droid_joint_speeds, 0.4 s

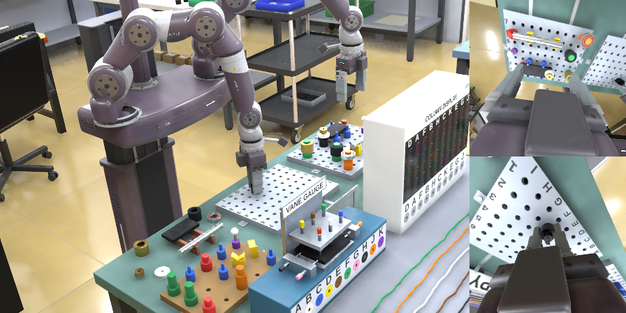R joints -43 41 36 92 -1 11 165, 319 52 41, 0 0 -100, -86 51 0, 27. L joints 34 35 5 102 0 38 -34, 403 424 215, 0 0 -100, 0 -100 0, 94. Torso joints 827. Base. Camera 1320 -1019 892, -63 63 -46, 74 67 -10

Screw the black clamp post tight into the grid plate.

[0.00, 0.01, 0.00, -0.01, 0.00, 0.01, -0.03, 0.55, 0.00, 0.00, 0.00, -0.01, 0.00, 0.00, 0.00, 0.00, 0.000, 0.000, 0.000, 0.000]
